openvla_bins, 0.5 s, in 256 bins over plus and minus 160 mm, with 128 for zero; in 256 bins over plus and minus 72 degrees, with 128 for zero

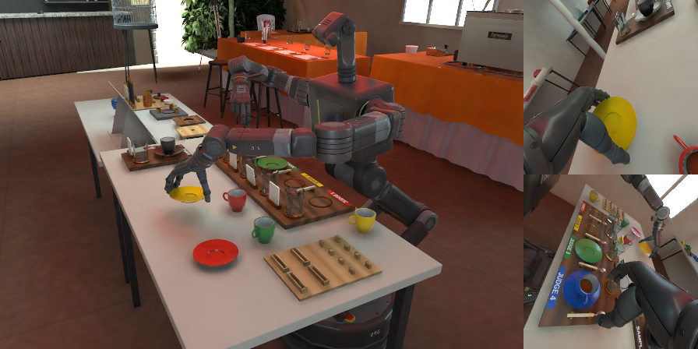R -66 -216 1643, -1 91 41, 10 40 -91, 74, tips 14 2 124, 24 91 125, 6 92 126, -10 41 66, -21 39 59. L -215 56 1239, -7 91 41, 87 25 -42, 96, tips 15 16 121, 21 -109 123, 4 -107 125, -13 -106 121, -28 -101 104. Base. Camera 622, 1 -91 -40

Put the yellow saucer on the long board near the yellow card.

128 128 128 128 128 128 197 128 128 128 128 128 128 128 128 128 128 128 128 128 128 128 206 81 152 127 173 146 250 128 128 128 128 128 128 128 128 128 128 128 128 128 128 128 128 128 128
